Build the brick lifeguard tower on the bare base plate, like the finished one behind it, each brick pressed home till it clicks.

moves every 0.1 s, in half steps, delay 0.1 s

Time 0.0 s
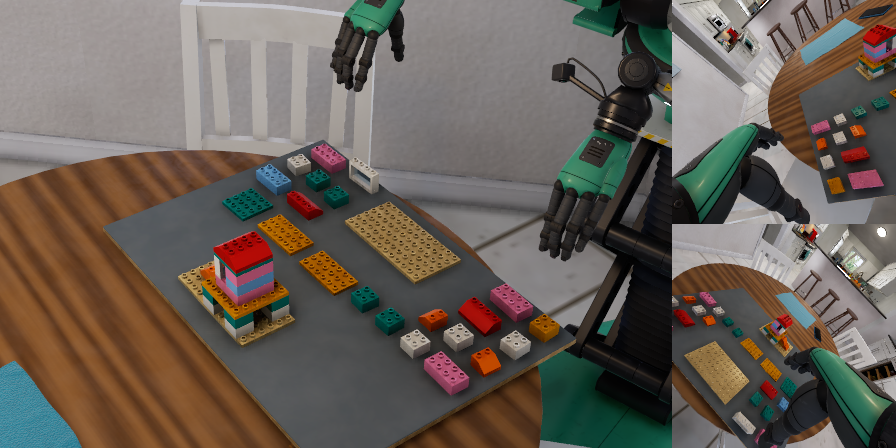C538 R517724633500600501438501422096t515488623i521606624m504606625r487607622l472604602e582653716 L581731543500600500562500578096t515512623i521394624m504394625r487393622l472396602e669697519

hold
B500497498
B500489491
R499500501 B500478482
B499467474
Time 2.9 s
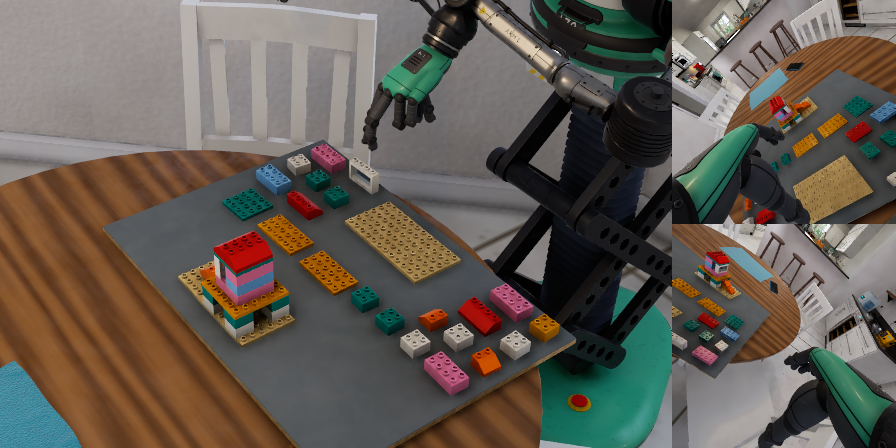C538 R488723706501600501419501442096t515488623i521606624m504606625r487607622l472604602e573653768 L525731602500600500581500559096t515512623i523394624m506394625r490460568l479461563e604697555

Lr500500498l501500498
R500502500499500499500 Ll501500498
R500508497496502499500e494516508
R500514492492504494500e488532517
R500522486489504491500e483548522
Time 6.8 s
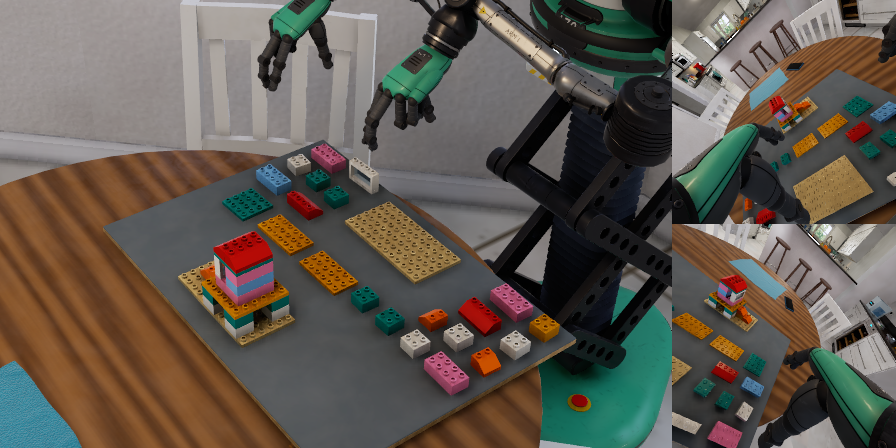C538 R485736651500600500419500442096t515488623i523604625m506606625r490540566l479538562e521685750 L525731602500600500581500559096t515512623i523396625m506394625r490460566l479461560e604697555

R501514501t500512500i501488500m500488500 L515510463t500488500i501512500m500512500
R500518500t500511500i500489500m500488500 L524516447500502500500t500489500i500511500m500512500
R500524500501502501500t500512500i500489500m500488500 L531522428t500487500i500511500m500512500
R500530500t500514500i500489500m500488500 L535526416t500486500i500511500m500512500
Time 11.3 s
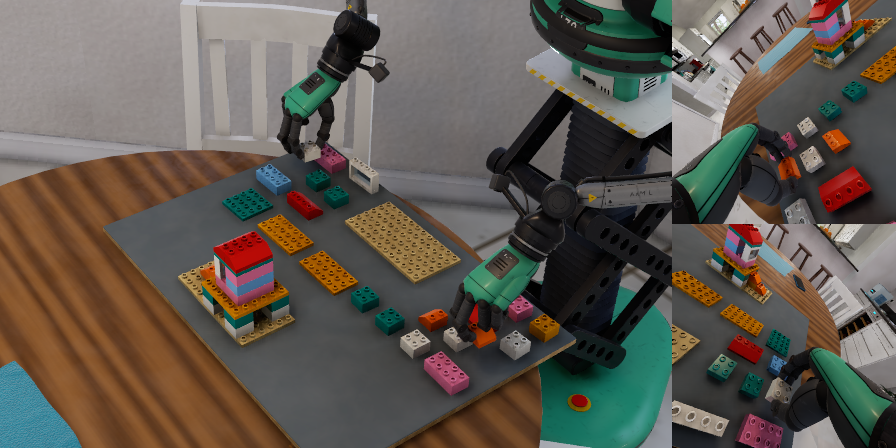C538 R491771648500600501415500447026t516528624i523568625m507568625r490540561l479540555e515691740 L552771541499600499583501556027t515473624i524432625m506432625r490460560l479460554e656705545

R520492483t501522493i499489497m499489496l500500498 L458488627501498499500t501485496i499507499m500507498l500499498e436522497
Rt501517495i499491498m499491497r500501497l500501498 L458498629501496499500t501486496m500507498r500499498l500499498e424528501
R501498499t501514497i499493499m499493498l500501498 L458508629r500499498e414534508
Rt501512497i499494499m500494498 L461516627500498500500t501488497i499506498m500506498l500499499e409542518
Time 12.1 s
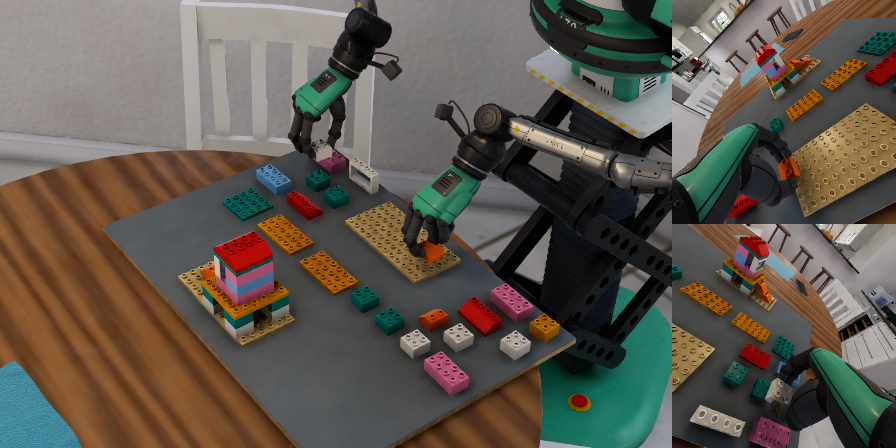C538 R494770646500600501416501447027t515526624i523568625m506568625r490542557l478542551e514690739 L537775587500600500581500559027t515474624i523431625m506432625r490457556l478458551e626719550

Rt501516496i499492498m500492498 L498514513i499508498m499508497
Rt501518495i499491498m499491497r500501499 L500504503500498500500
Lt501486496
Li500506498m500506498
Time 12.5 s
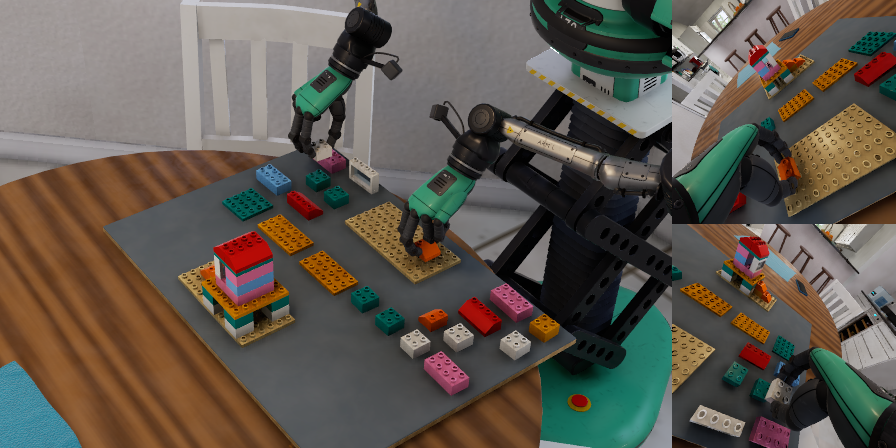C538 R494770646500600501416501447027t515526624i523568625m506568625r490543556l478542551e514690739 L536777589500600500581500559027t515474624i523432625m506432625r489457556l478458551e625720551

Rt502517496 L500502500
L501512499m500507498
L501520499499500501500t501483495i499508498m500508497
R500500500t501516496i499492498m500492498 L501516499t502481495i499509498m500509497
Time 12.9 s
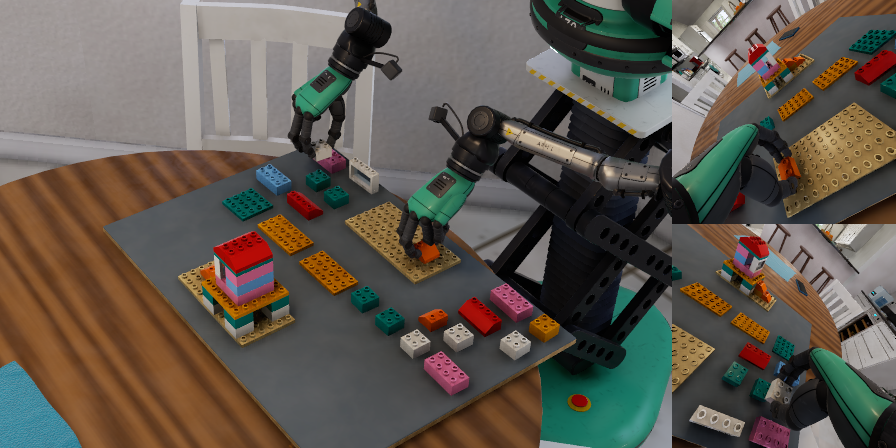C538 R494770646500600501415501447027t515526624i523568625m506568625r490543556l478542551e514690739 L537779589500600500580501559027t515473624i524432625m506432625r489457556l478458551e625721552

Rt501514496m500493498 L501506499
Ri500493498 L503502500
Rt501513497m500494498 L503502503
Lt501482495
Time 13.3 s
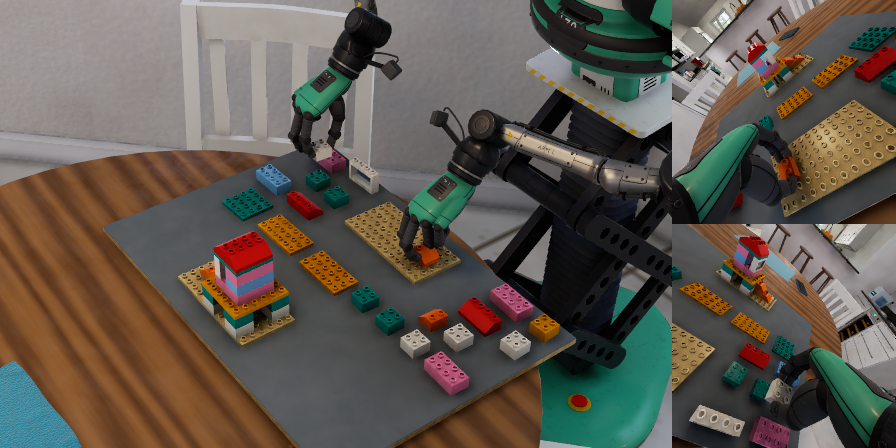C538 R494770646500600501415501447027t515526624i524568625m506568625r490543556l478542551e514690739 L537779589499600499581501559027t515473624i524432625m506432625r489457556l478458551e625721552

L500502503t501483495
L497502503t501484496
L497502500t502480494i498510497m500511496r500500501
L499502499t504468487i498516495m499516493l501501501
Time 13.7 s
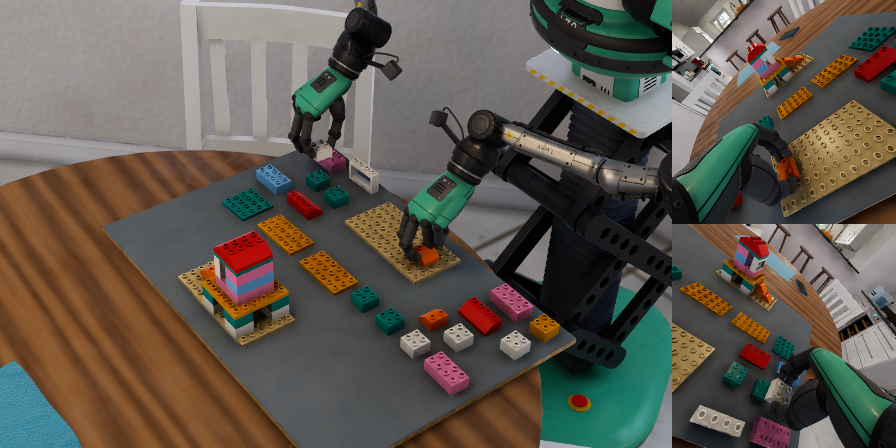C538 R494770646500600501416501447027t515526624i524568625m506568625r490543556l478542551e514690739 L536779589499600499580501559026t515473624i524432625m506432625r489457556l478458551e625721552

L500502497t505462483i498519494m499519492l501501500
L500504497t505461482i498520494m499519492
L501510499t505461482r500500499
L503522497t505462483i497519493
L504534496t505466485i497517494m499517493l500499500
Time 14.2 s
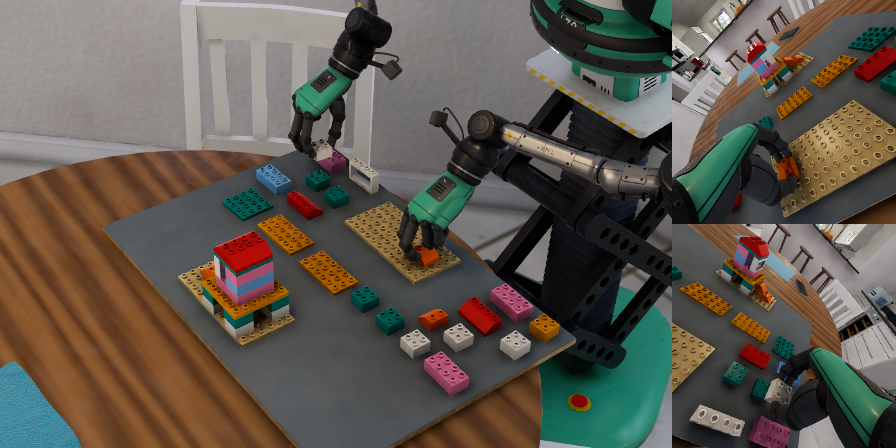C538 R494770646500600501416501447027t515526624i524568625m506568625r490543556l478542551e514690739 L536780589499600499581501559025t515472624i524432625m506432624r490457556l478459551e625721552

L504532496t504469488i498516496m499515495
L504530496t504470489i498514496m500514495
Lt504469489
L504530496t504470489
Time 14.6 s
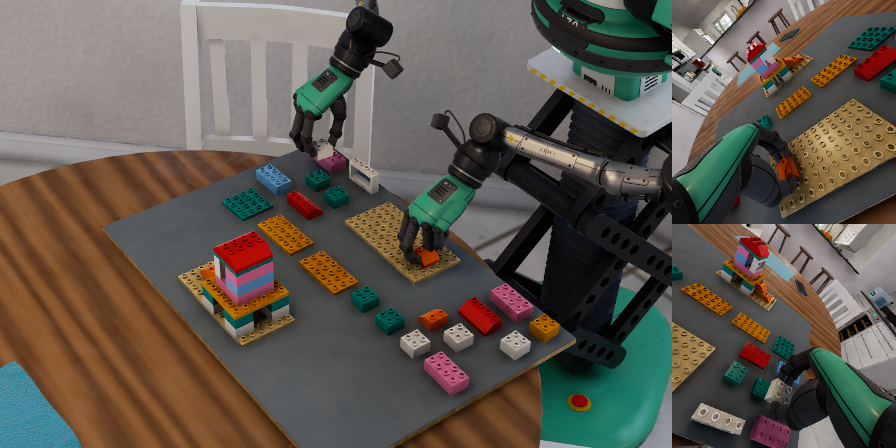C538 R494769646500600501416500447027t515526624i524568625m506568625r490543556l478542551e514690739 L536781589498600499581503559025t515473624i523433625m506433624r490457556l478458551e626722552

L504528496t503477493i499511497m500510497
L503514497500500497500t501492498i500503499m500504499
L500502500500500500500t500501500i500499500m500499500
L500500500i500499500
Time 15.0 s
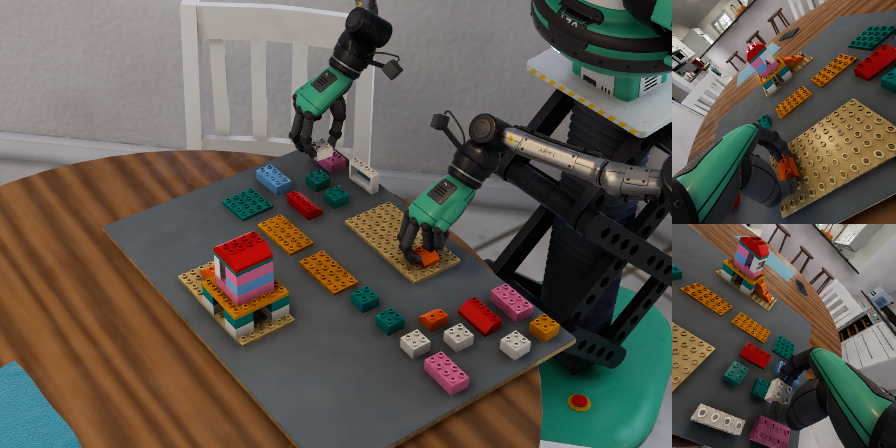C538 R494770646500600501415501447027t515526624i524568625m506568625r490543556l478542551e514691739 L536781589498600499581502559028t515475624i524432625m506432624r490457556l478458551e626722552

L500498500t500501500i500498500m500498500
L500496500t500501500i500498500m500498500e497492497
L500490500t500506500i500495501m500494501r500501501l500501501
L500478500r500501502l500500503
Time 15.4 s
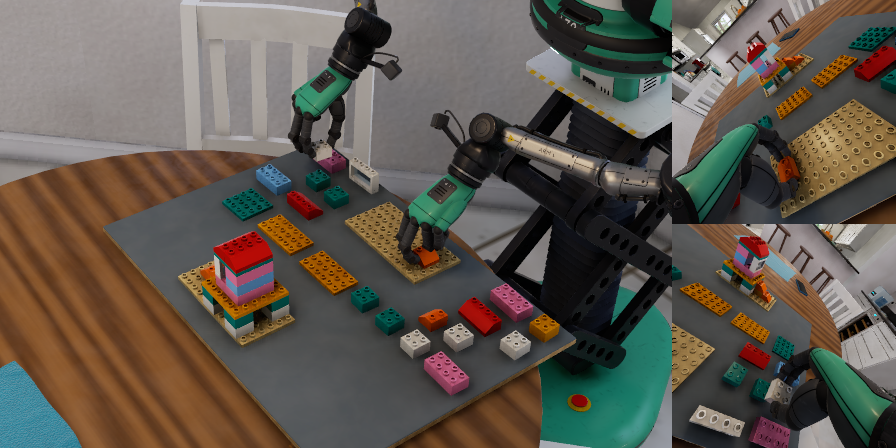C538 R494770646500600501415501447027t515526624i524568625m506568625r490543556l478542551e514691739 L536780589498600499581503559034t515478624i524429625m506428624r490457556l478458551e625721552

Rt502514497i499493499 L499464499t500504500m500497501r500502506l500501504
L488452487t500501500r500501504l501502506
L478452474500500497500
L475486471501500496500r500500502l500500502
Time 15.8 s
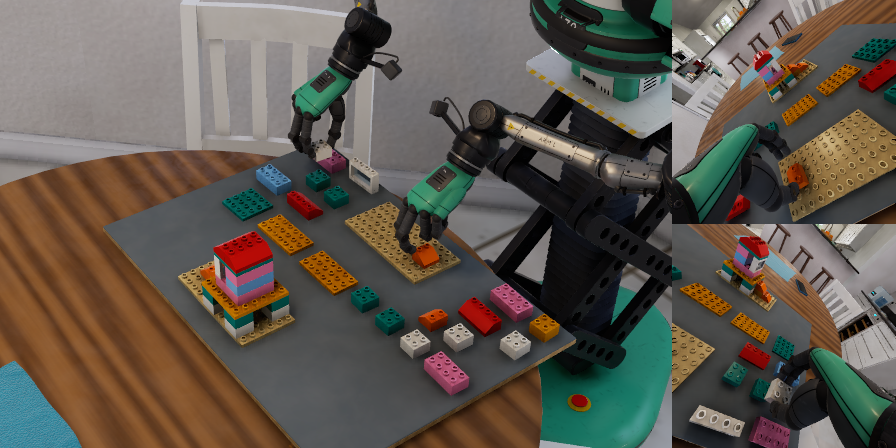C538 R494770646500600501415501447027t516526624i524568625m506568625r490543556l478542551e514690739 L534772586498600499581502559041t515481624i524426626m506425625r490459561l478460557e625718551

Rt501511497i499494498m500495498 L479522476501502496500l500500502
Rt501510498i499495499m500496499 L489538486r500500502
Rt501509498 L496530496r500500502e499504504
Rt501510498i499495499 L499532501r500500502e499506504
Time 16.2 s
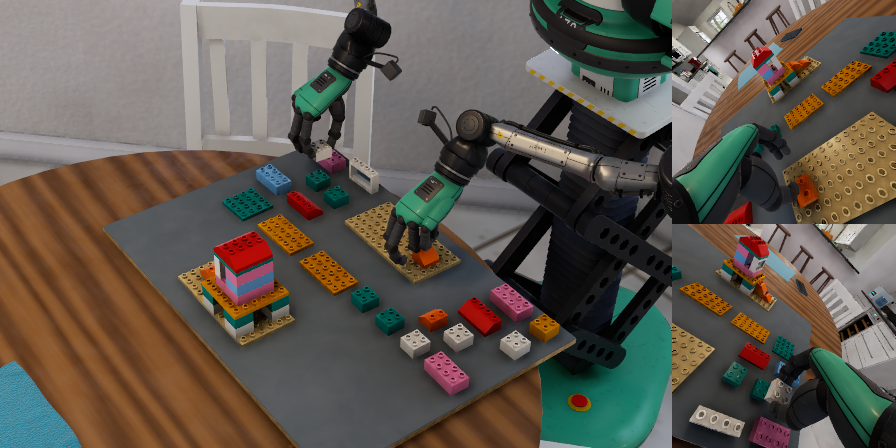C538 R494770646500600501416501447027t516526624i523568625m506568625r490543556l478542551e514690739 L531777583500600500581500558041t515481624i524426626m506425625r490459564l478460559e624719551

L500538500r500500502l501501501e500510506
L503536500t501498501
Rt501509498 L506536497t503497501
Lt504498502
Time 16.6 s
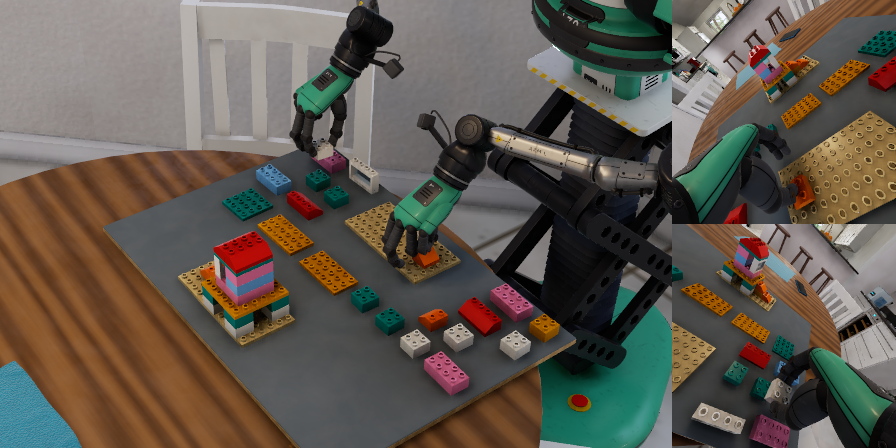C538 R495769646500600501416500446027t516526624i523568625m506568625r490543556l478542551e514690739 L531777584500600501582500558041t512482623i524426626m506425625r490459565l479461560e623719552

L506536497
L506532497t505497502
L504516499
L501500499499500501500t506498501
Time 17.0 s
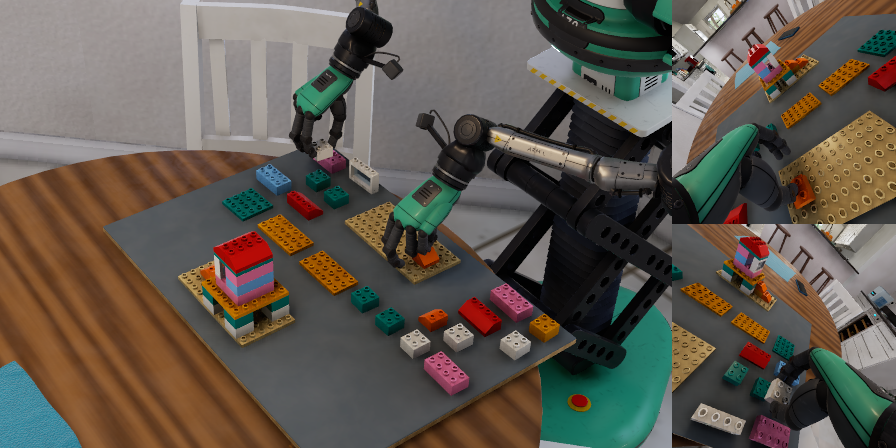C538 R494770646500600501416500447028t516526624i523568625m506568625r490543556l478542551e514690739 L531777584501600501581498558040t513481624i524426626m506425625r490459566l479461560e623719552

L500490500497500503500
L501484499t505499500
L503492500
L501510499t498501500
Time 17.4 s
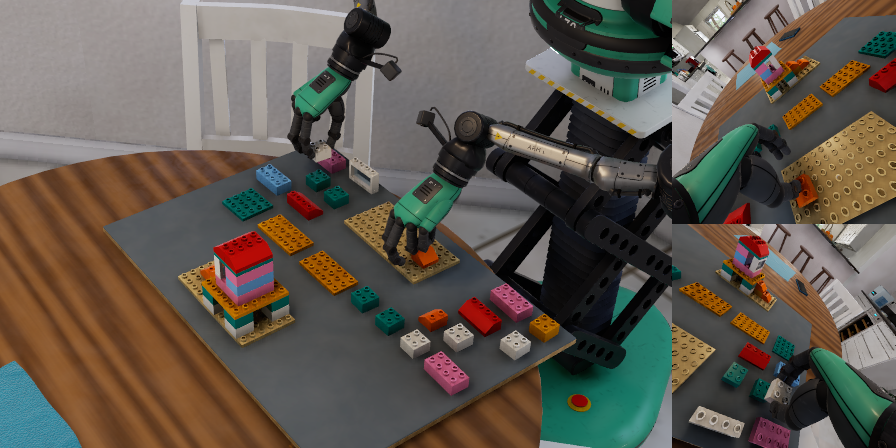C538 R494770646500600501415501447028t516526624i523568625m506568625r490543556l478542551e514690739 L531775583500600500581500558039t519479625i524426626m506425625r490459566l479461560e624718551

L500534500
L500544500t497501500
L504544499
L507544499499498499500t500499500
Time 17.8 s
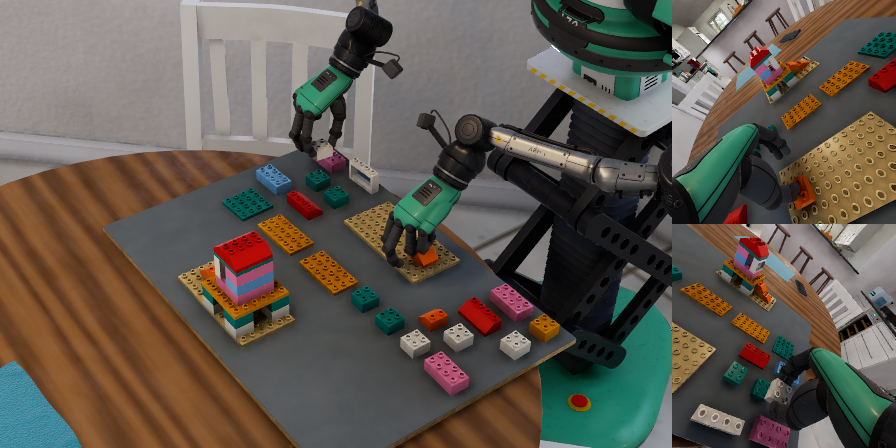C538 R494769646500600501416500447028t516526624i523568625m506568625r490543556l478542551e514690739 L531777584499600501582500558040t515481624i524426626m506425625r490459566l479461560e624720552

hold
hold
L503520497497500500500e501500499
L501498499499500501500
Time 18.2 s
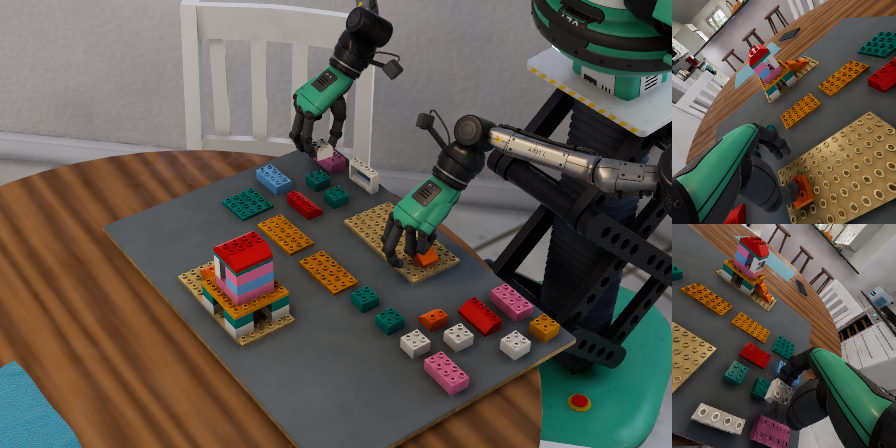C538 R494770646500600501416500447028t516526624i523568625m506568625r490543556l478542551e514690739 L531777584501600502581498558039t514480624i524426626m506425625r490459566l479461560e623719552

L500486497497500503500t501500501
L503480497494500503500
L504490499t501500500
Rt500509498 L503510500
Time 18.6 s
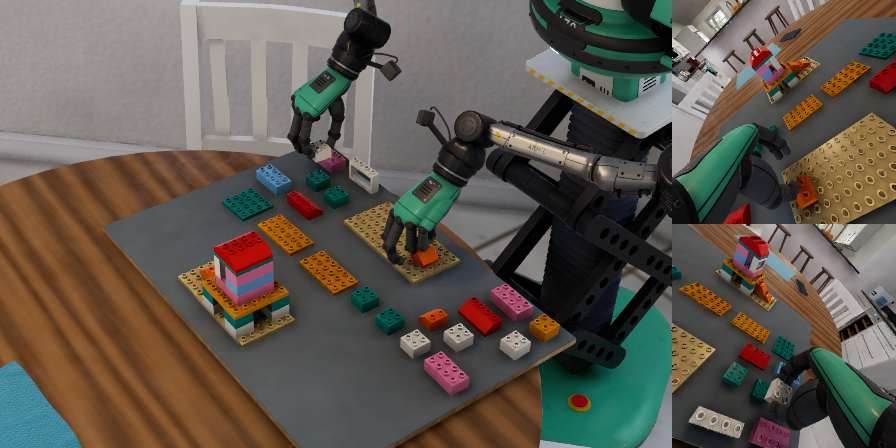C538 R494770646500600501415501447028t516526624i523568625m506568625r490543556l478542551e514690739 L531775583500600500582500558040t515480624i524426626m506425625r490459566l479461560e623718551

L500538500t500501500
L499554501
L503550500t501499500
hold
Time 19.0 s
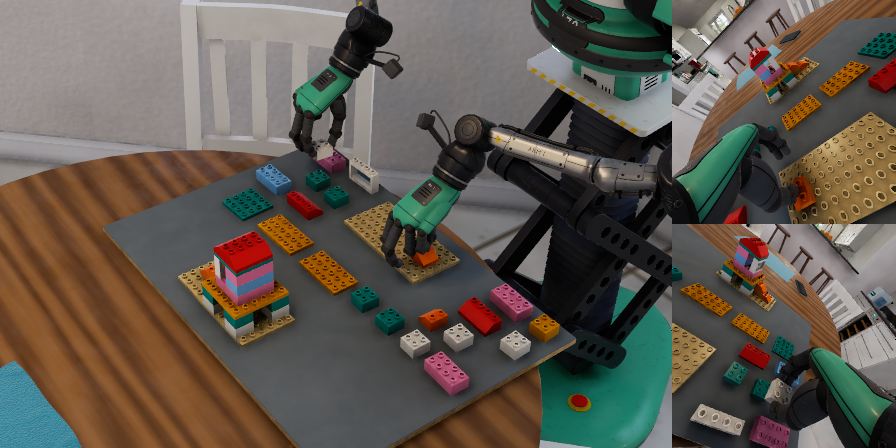C538 R495769646500600501416500446027t515526624i523568625m506568626r490543556l478542551e514690739 L530777584499600501582500558041t512482623i524426626m506425625r490459566l479461560e623720552

Lt504498502
Lt505498502
L506544497
L504522499t506497502
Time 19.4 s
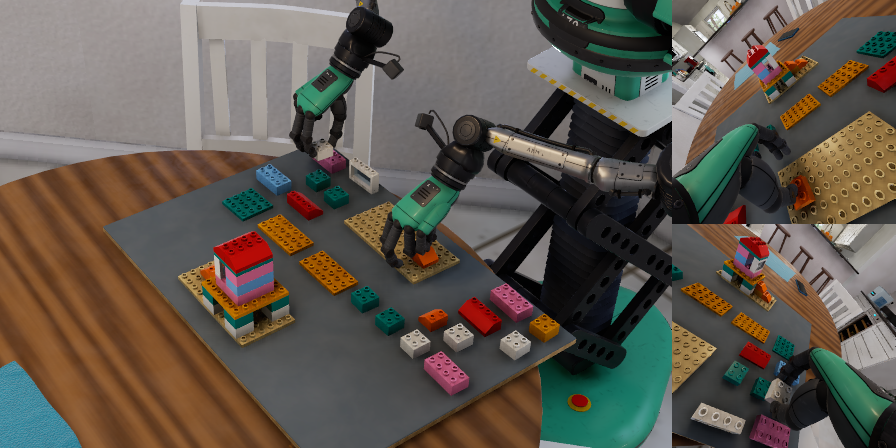C538 R494769646500600501416500446027t515526624i523568625m506568626r490543556l478542551e514690739 L530777584501600502582498558041t512482623i524426626m506425625r490459566l479461560e623720552

L504500501499500501500t506497502e503496497
L508484509t506499502e504490493
L517474517
L526478525496498504500t502500500
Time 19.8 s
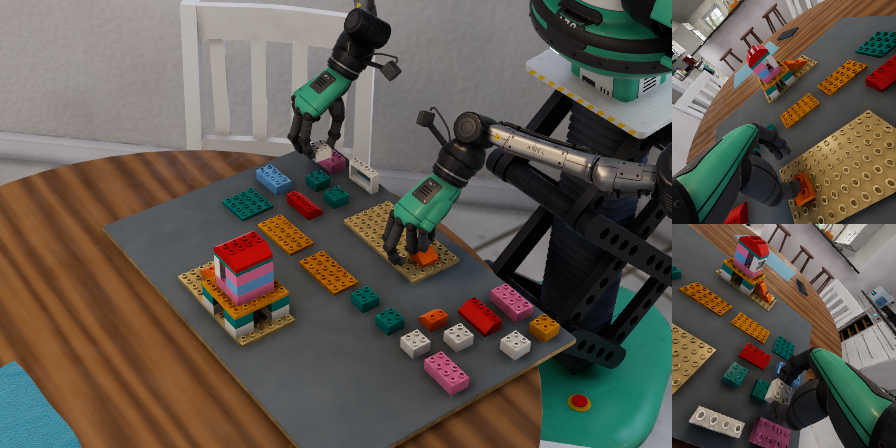C538 R494770645500600501415501447027t515526624i523568625m506568626r490543556l478542551e514691739 L532775585501600502582498557039t518479626i524426626m506425625r490459566l479461560e624718551

L531490526t498501499
L522500517t497501499
hold
hold
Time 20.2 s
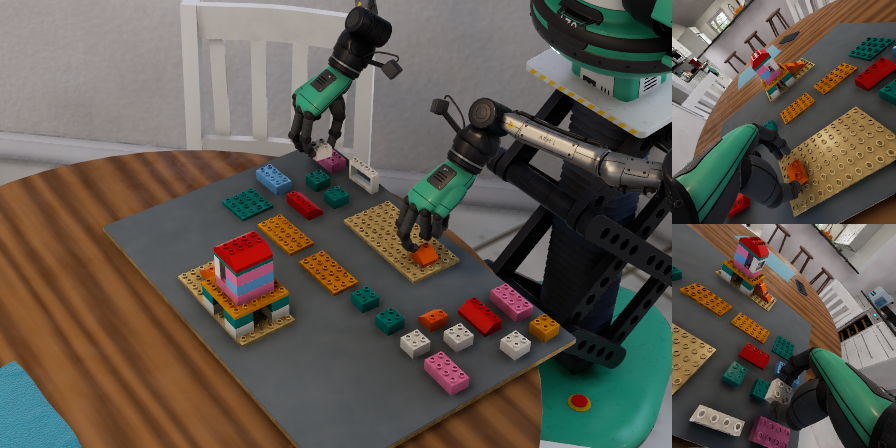C538 R494769646500600501415500447027t515526624i523568625m506568626r490543556l478542551e514690739 L536774589499600500581500558040t516480625i524426626m506425625r490459566l479461560e625719551

Lt499501500
hold
hold
L500520503499498499500
L500536506499496499500t500496500i500504500m500503500
